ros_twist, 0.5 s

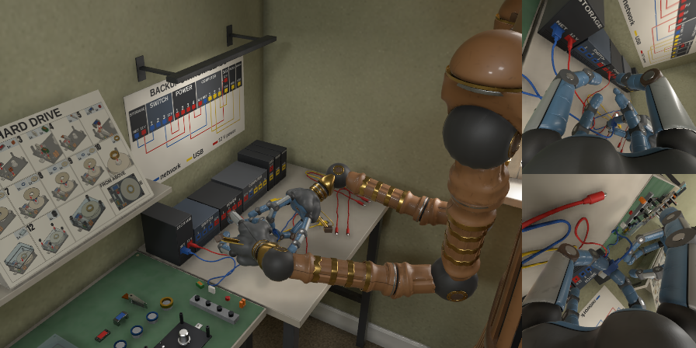R 630 32 93, 41 81 -42, 23 36 90, 9, tips 0 -14 161, 115 0 177, 0 15 160, -115 0 177. L 683 141 146, 80 -54 -27, 39 13 91, 43, tips 0 31 179, 31 0 179, 0 -31 179, -31 0 179. Base. Camera -10 1139 1011, 45 -74 -49, -85 -52 0

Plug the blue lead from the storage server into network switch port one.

right_twist: {linear: {x: 0.096, y: -0.071, z: 0.072}, angular: {x: 0.66, y: -0.42, z: 0.03}}
right_gripper: {position: 0.000}
right_thumb: {thumb_x: 0.000, thumb_y: 0.000, thumb_z: 0.000}
right_index: {index_x: 0.000, index_y: 0.000, index_z: 0.000}
right_middle: {middle_x: 0.000, middle_y: 0.000, middle_z: 0.000}
right_ring: {ring_x: 0.000, ring_y: 0.000, ring_z: 0.000}
left_twist: {linear: {x: -0.074, y: -0.131, z: -0.019}, angular: {x: -0.87, y: 0.11, z: -0.11}}
left_gripper: {position: 0.043}
left_thumb: {thumb_x: 0.000, thumb_y: 0.000, thumb_z: 0.000}
left_index: {index_x: 0.000, index_y: 0.000, index_z: 0.000}
left_middle: {middle_x: 0.000, middle_y: 0.000, middle_z: 0.000}
left_ring: {ring_x: 0.000, ring_y: 0.000, ring_z: 0.000}
cmd_vel: {linear: {x: 0.000, y: 0.000}, angular: {z: 0.000}}
